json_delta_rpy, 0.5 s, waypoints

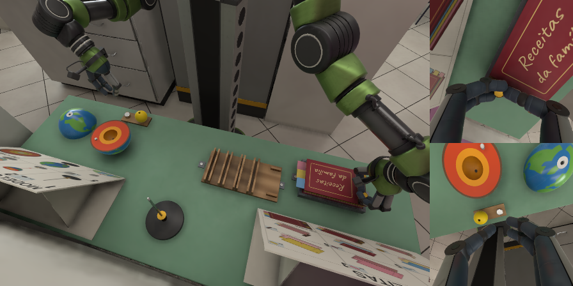R 353 -141 146, 0 0 -100, 0 -100 0, 17, tips 0 -18 145, 12 16 146, -12 16 146. L 308 685 45, 6 3 -100, -84 -53 -7, 2, tips 0 11 127, 12 0 125, -12 -16 130. Base. Camera 684 418 653, -49 -26 -83, -45 89 -1

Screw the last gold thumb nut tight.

{"right": {"position": {"x": 0.4, "y": 0.9, "z": 0.0}, "rotation": {"roll": 0.4, "pitch": 0.2, "yaw": 0.5}, "grip": 0.13, "thumb": {"thumb_x": 0.0, "thumb_y": -0.5, "thumb_z": 0.2}, "index": {"index_x": 0.0, "index_y": 0.2, "index_z": -0.1}, "middle": {"middle_x": 0.0, "middle_y": 0.2, "middle_z": 0.3}}, "left": {"position": {"x": 1.1, "y": 0.3, "z": -2.9}, "rotation": {"roll": -0.2, "pitch": 0.3, "yaw": -21.6}, "grip": 0.00, "thumb": {"thumb_x": 0.0, "thumb_y": -14.1, "thumb_z": -9.2}, "index": {"index_x": 0.0, "index_y": -1.1, "index_z": 4.3}, "middle": {"middle_x": 0.0, "middle_y": 16.8, "middle_z": -9.0}}, "base": {"forward": 0.2, "left": -0.3, "turn_left": 0.0}}
